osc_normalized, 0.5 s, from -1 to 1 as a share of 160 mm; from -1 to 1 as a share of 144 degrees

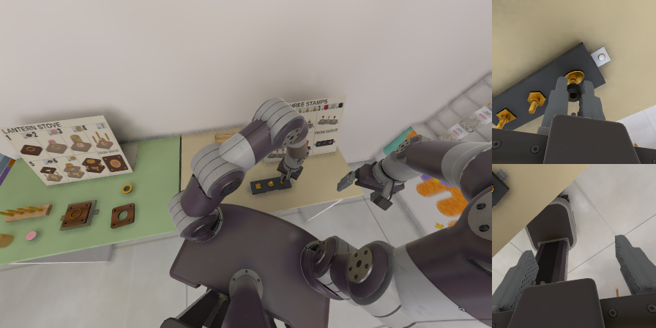R 303 -256 276, 1 1 -100, 0 -100 -1, 94. L 387 -46 61, 1 -1 -100, -23 -97 0, 17. Base. Camera 5 21 782, 47 17 -87, 33 -94 0

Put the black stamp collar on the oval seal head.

[0.000, 0.000, 0.000, 0.000, 0.000, 0.000, -1.00, -0.003, -0.002, -0.076, 0.000, 0.000, 0.000, 0.73, 0.000, 0.000, 0.000]
